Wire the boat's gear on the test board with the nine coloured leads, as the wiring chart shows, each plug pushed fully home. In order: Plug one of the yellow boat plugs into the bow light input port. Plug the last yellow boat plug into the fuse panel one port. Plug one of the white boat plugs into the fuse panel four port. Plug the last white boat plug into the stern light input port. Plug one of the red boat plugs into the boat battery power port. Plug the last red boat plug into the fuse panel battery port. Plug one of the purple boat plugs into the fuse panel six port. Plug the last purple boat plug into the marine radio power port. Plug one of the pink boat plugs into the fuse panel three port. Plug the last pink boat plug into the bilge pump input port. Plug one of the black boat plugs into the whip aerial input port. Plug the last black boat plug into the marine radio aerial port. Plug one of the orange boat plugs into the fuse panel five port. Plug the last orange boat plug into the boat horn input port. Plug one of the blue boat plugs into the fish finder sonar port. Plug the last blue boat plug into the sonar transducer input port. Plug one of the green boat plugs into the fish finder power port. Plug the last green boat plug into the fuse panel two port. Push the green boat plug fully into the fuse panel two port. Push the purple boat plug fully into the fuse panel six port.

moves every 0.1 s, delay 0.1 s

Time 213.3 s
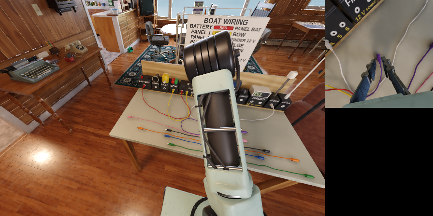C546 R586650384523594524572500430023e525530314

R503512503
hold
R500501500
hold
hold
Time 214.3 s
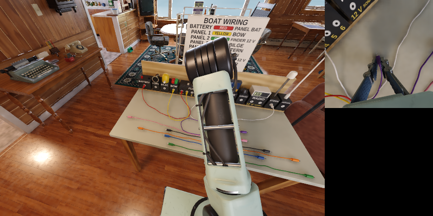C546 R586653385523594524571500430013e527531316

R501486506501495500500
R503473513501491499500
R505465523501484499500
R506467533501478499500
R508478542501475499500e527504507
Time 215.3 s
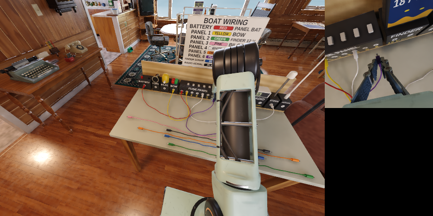C546 R591642411509593535597500475013e544535320

R499500500501500500500
hold
hold
R503501505
R506500510
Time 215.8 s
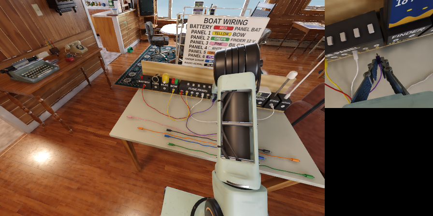C546 R591642412509593536597500475013e545536320

R507501513
R506500513
R505500513
R504499514
R504499514
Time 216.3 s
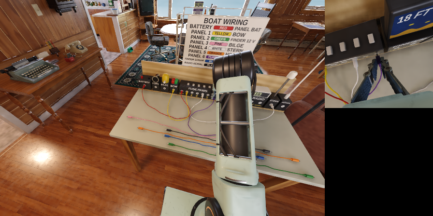C546 R594642418509593535597500475013e547542325

R504499516
R503499513
hold
R501499506
R501499502
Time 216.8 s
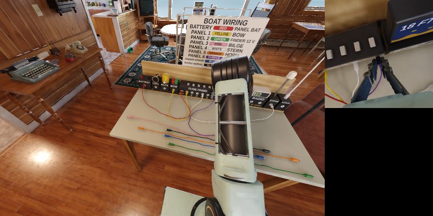C546 R594642420508594534597500475013e548544326

R500499502
hold
hold
R500500500500500500500
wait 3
R500500500500500500515
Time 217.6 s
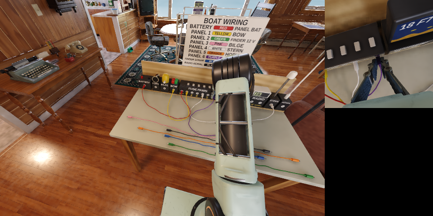C546 R594642420509593535597500475013e547543325

R500500500500500500509
hold
hold
R500495497501501500500
R500481491501504500500
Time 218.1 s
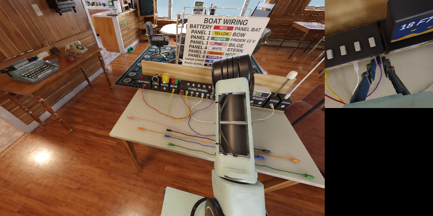C546 R594642419509593535597500475022e547542324

R502471480501511499500
R507472464501520499500
R511480454500526499500
R515487451500528499500
R516494451500529499500
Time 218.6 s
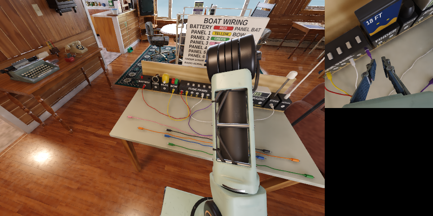C546 R599630400523592532581500442022e536528314

R517499452500529500500
R517502454500529500500e474501497
R517504455499529499500e474507502
R516507456499529499500
R518509454499529499500
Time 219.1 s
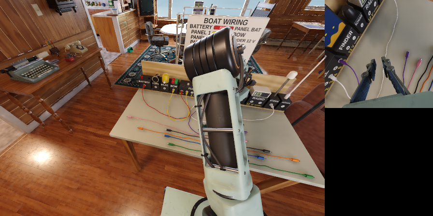C546 R608631376537592516541500409022e524527311

R519513453499529499500
R519517456500528499500
R519522460500526499500
R516524471500521499500
R510520484499513499500
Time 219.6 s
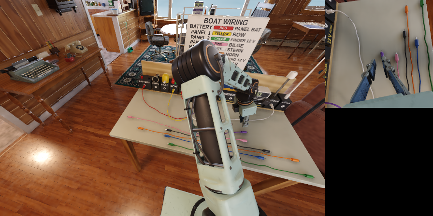C546 R618640354541591497493500400022e521536318

R504511494499506500500
hold
R500500500
hold
R501505500500498500500
R503516501500493500500
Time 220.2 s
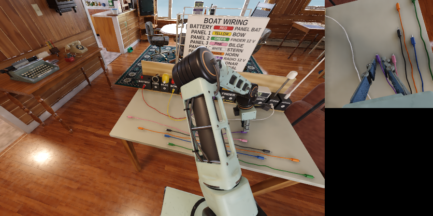C546 R619643352541591495488500401022e522539320

R506525501500491499500
R507524501500493499500
R506517500
hold
hold
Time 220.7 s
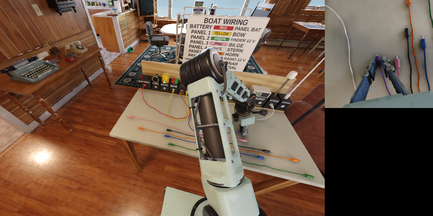C546 R622654352542591499498499400022e527540323

R500501500501500500486
hold
hold
hold
R501499501
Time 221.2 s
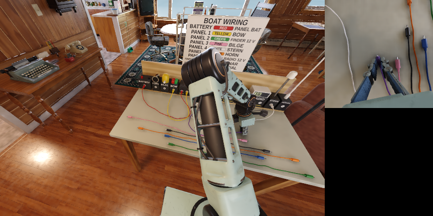C546 R622654352542591499498500400013e527540322

R502491505500496500500
R505480510500491500500e504488492
R510474516500484501500
R516474522499478501500
R521478525500475500500
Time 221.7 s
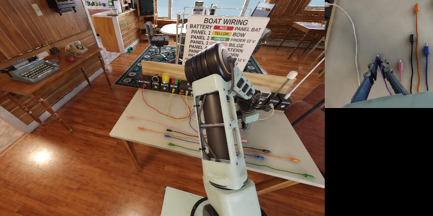C546 R625646358541591506516500401013e534532318

R523483527500474500500
R524487527501473500500
R523490526501473500500
R524492527501473500500
R524494528501473500500
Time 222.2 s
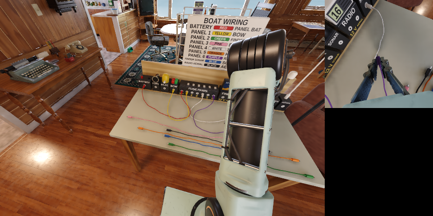C546 R637638372533591525561500421013e556527311

R524497528501473500500
R524499529501473500500
R524504530501474500500e542525503
R523509530501475500500
R518514526501480500500
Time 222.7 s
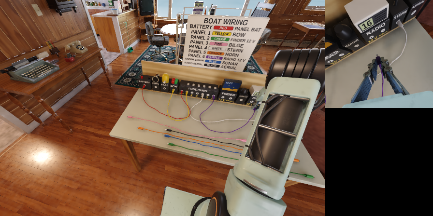C546 R650637388517591537591500459013e579539311

R511516519501486500500
R504512511501493500500
hold
hold
R499500500500500500500
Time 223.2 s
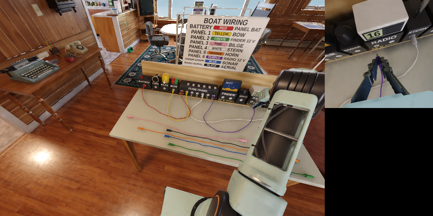C546 R655642395510591541597500476013e586546313

hold
R502501504
R505500509
R507500513
R506500514
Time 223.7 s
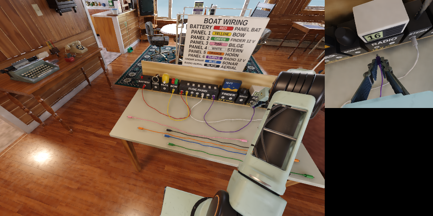C546 R656642398510591540597500476013e588551314

R505500513
R504500513
R504499513
R503499514
R503499513
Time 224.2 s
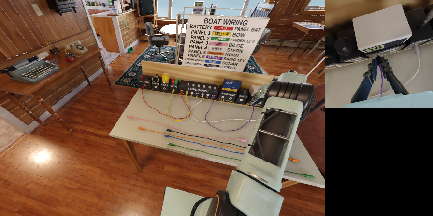C546 R658642404509592539597500476013e590560317

hold
R501498505
R500498502
R499498501
hold
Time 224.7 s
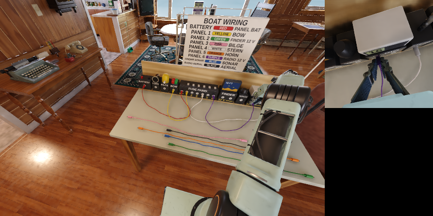C546 R658643404510591540597500475013e590558317

hold
R500500500500500500500
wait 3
R500500500500500500514
R500500500500500500509
hold
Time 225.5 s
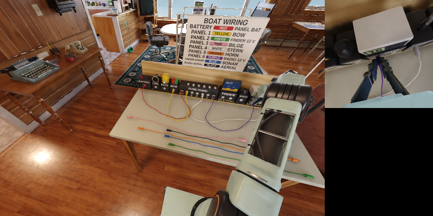C546 R658643404510591540597500475015e590558317

hold
hold
R498491495501501500500
R495478489501504500500
R487471479500512500500
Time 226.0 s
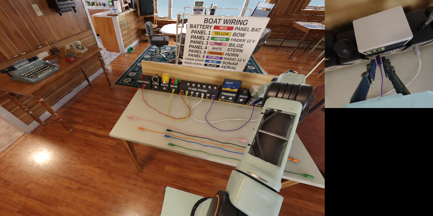C546 R658640402511591540597500474022e587552315

R478475467499520501500
R472481460499524501500
R470487458499527501500
R470494461499527501500
R471498463498527501500
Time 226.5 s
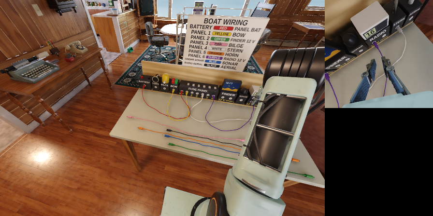C546 R645629384525591533579501438022e564528309

R471500463498527501500
R471502464498527501500e453492501
R472504464499527501500e454497503
R471505464499527502500
R470507463498527502500
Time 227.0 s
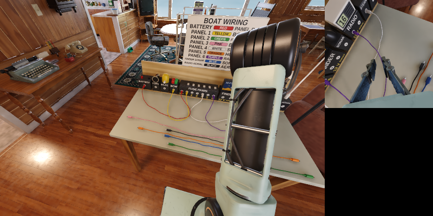C546 R629630364536592518540502408022e540522307

R470510462498527501500
R471515462498527501500
R472519463498526501500
R478522469498522501500
R486524479499517500500
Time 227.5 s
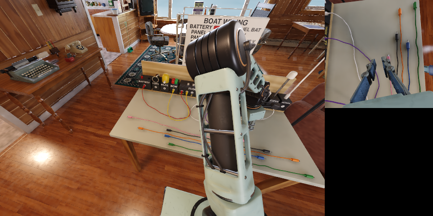C546 R614638344537593498492501400022e522526310

R495517489499510500500
R498508496
hold
hold
hold
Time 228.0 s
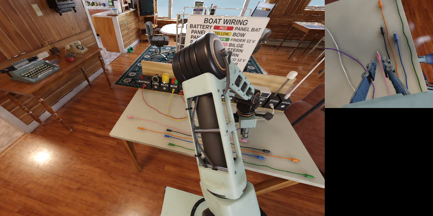C546 R611643339537593492480500402022e520529312

hold
R505512500
R509524499
R510525499
R507519499
R504510499
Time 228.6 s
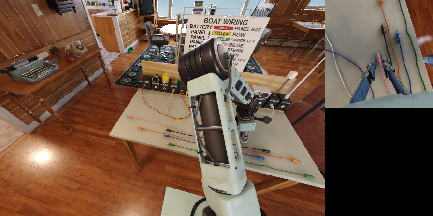C546 R615652339537593492479499402022e526534317

hold
hold
hold
R500500500500500500486
hold
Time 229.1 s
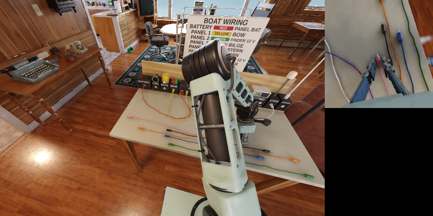C546 R615653339537593492480500402022e526534318

hold
hold
R499498501
R499486507500496500495
R497472515500491500500e493488488
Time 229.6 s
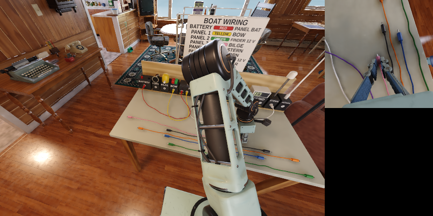C546 R615653339537593492480500402013e526532316

R489463528500485500500
R479464539500479500500
R471469546500475500500
R466476548500473500500
R464484548500472500500
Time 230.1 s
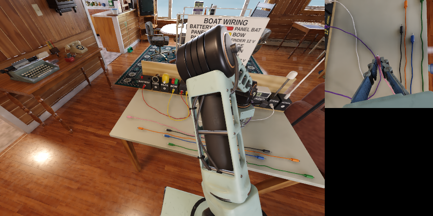C546 R605635358537593506517500401013e520523306

R464489546500473500500
R463492546500472500500
R463495546500472501500
R463498546501473501500
R463501547501473501500
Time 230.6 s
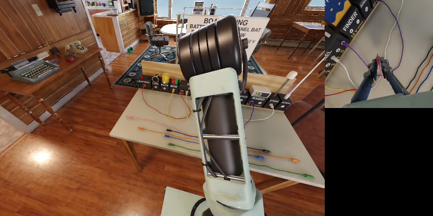C546 R585630383529593523563499422013e523521304

R462505549501472500500e508509513
R463509549501473500500
R465515549501474500500
R471520547501477501500
R482524537501483501500
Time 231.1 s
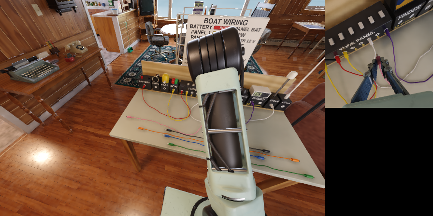C546 R565635409515593534593499463013e528530315

R493523524501489501500
R498514512
R501505503
R501501499500500500500
hold
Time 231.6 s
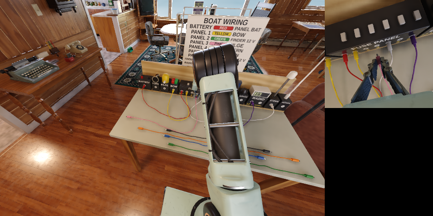C546 R562642418509593536597500476013e531535320

hold
R503499505
R506499510
R507500513
R506500513
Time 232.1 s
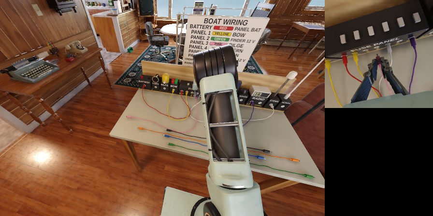C546 R563642421509593536597500476013e533538322

R504499513501500500500
R504500513
R503499513
R503499514
R503498512
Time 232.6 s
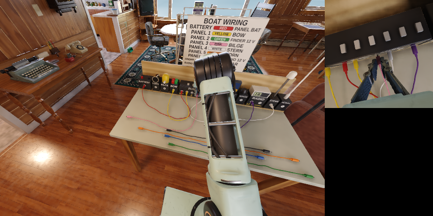C546 R565642427509593535597500476013e535544326

hold
R501498504
R500498501
R500498500
hold
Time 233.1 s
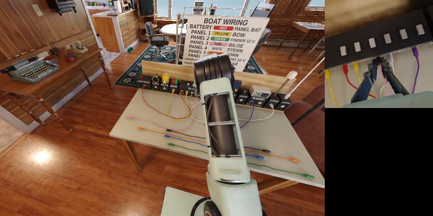C546 R565643427509593536597500476013e535543325

hold
R500498501500500500515
R500498500500500500509
hold
R500501499
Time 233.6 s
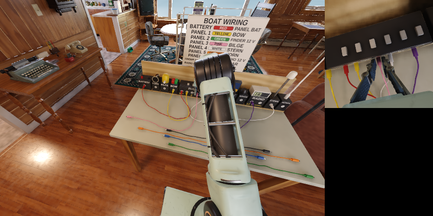C546 R565642427509593536597500476022e535543325

R499499499
R495487493500498500500
R488475486501494500500
R469473479501487500500
R451479475500481500500
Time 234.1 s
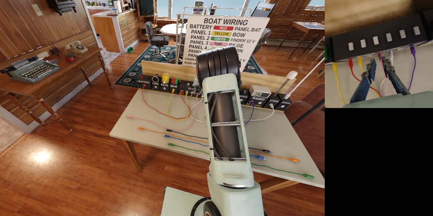C546 R559634422505592538599500486022e533533318

R441486474500478500500e490472473
R438491473500476501500e493477475
R436496474500474501500
R435498475500473501500
R435500476500473501500
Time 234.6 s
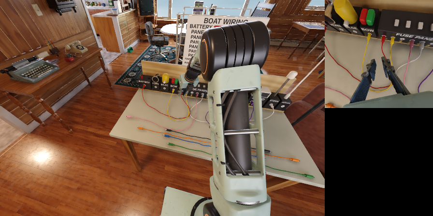C546 R526629408487592538595500531022e530521305

R436501476500472501500
R437503477500472501500
R436504477500472502500
R435506477500472502500
R436508477501472501500
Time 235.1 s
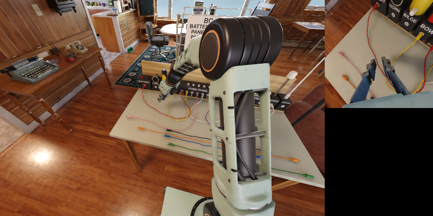C546 R491630395469591527567501574022e529519304

R436509478501473501500e487509509
R436511478500475501500
R438515479500476501500
R443519482501479501500
R457520487501484501500
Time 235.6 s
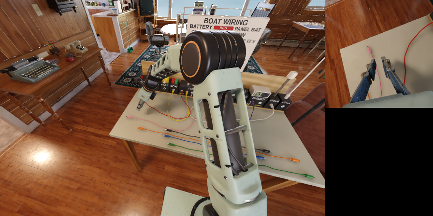C546 R457638383459591511526500596022e521527310

R473519492501489501500
R488512497500495501500
hold
hold
R500499500
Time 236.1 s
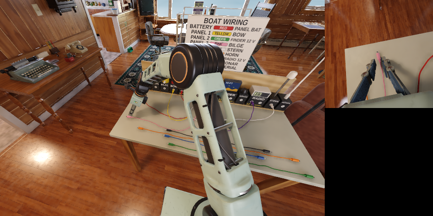C546 R450643381457590507517500599022e518531313

R499502500
R495512500500499500500
R490523500
R489525501
R491519502
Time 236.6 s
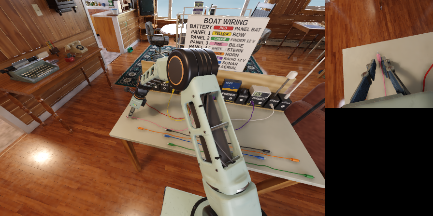C546 R447650381457590506516501599022e516536317

R495510501
hold
hold
R501500500
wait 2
R500500500500499500486
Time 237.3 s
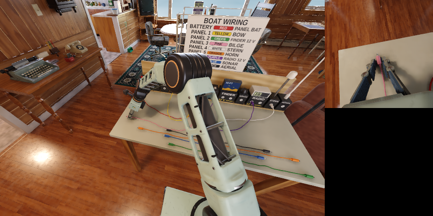C546 R446653381457590507516500599022e515538318

hold
R500500500
hold
hold
hold
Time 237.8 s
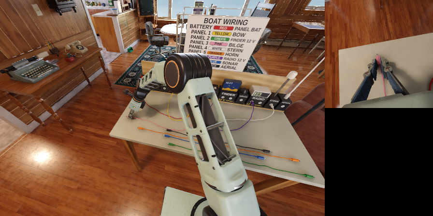C546 R446653381457590506515500599013e515538318

R502493503500503500500
R505480509500508500500
R511470517500515500500
R520468524500522500500
R528473528500527500500
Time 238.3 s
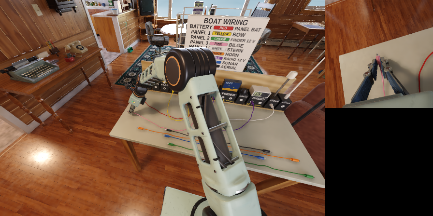C546 R451643388460590515536500593013e515532313

R531478529500528500500
R532485528501528500500
R532489528501528500500e487495490
R532491528500529500500
R532494527500528500500
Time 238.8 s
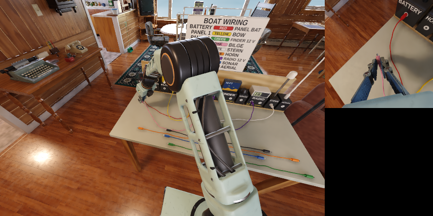C546 R468634404472590534578501562013e511528307

R533497528500528499500
R533498528501528499500
R533501529501529499500
R533503530501528500500
R534507531500528500500
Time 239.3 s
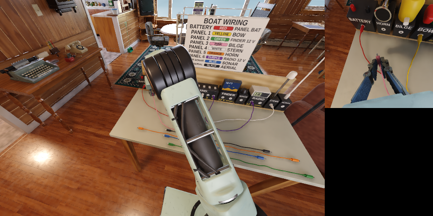C546 R486634419494590543599500514013e502536310

R534512532500528500500
R527517529501523500500
R519520524501517500500
R510516514501510500500
R504508506
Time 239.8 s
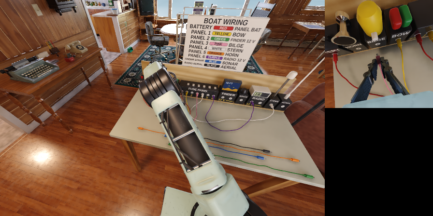C546 R498642433510590542597500477013e498553320

hold
hold
hold
R503500505
R506499510
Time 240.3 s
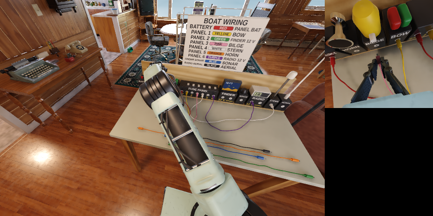C546 R499643434510590542597500476013e499554321

R507500513
R505500513
R504500513
R503500512
R503499513
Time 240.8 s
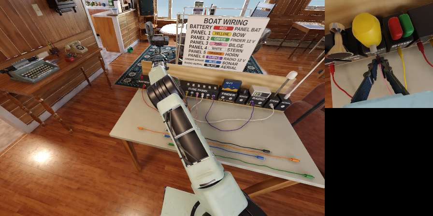C546 R502643441510590542597500476013e503561326

R503499514
R503499512502500500500
hold
R501499504
R500499501
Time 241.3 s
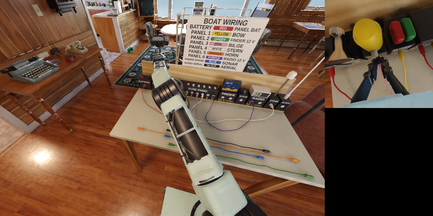C546 R502643443510591541597500476013e505564328

R500499500
hold
hold
R500499501500500500514
R500499501500500500509
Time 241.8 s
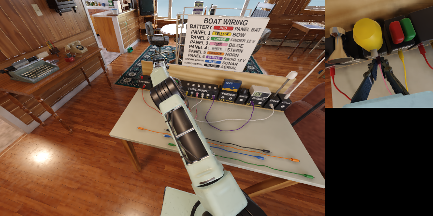C546 R502642443510590542597500476016e505563327

hold
hold
R500499498
R501488491500502500500
R505477482501504499500
